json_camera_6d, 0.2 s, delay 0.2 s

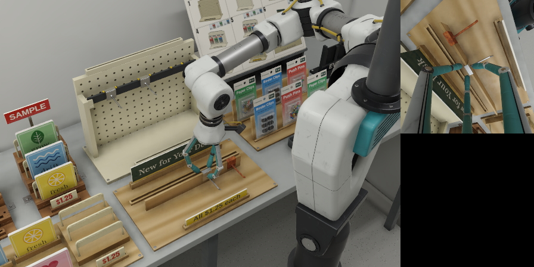R 16 103 1394, -6 69 72, -45 63 -63, 30, tips 0 -22 200, 19 11 200, -19 11 199. Base. Camera 1048, 0 -75 -66
{"arm": {"position": [0.016, 0.103, 1.394], "rotation": [0.890, 0.363, -0.276, -0.452, 0.629, -0.632], "gripper": 0.030, "thumb": [0.000, -0.022, 0.200], "index": [0.019, 0.011, 0.200], "middle": [-0.019, 0.011, 0.199]}, "base": [0.000, 0.000, 0.000]}

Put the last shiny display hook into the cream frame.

{"arm": {"position": [0.016, 0.103, 1.394], "rotation": [0.890, 0.363, -0.276, -0.452, 0.629, -0.632], "gripper": 0.019, "thumb": [0.000, -0.015, 0.200], "index": [0.013, 0.007, 0.200], "middle": [-0.015, 0.009, 0.199]}, "base": [0.000, 0.000, 0.000]}
